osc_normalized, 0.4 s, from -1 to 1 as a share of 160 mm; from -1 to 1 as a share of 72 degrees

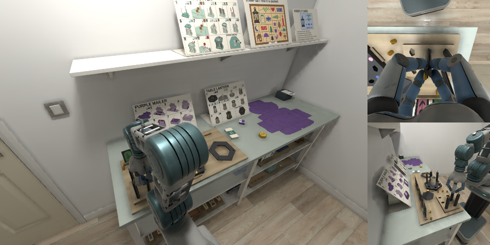R 432 -26 145, 0 0 -100, 84 55 0, 15, tips 0 -18 156, 17 0 157, 0 16 157, -17 0 157. Base. Camera 8 107 752, 63 -52 -58, -64 -77 0

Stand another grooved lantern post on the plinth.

[-0.006, -0.026, 0.271, 0.000, -0.001, -0.042, 1.00, 0.000, 0.000, 0.000, -0.002, 0.000, 0.006, 0.000, 0.000, 0.000, 0.000, 0.000, 0.000, 0.000, 0.000, 0.000]
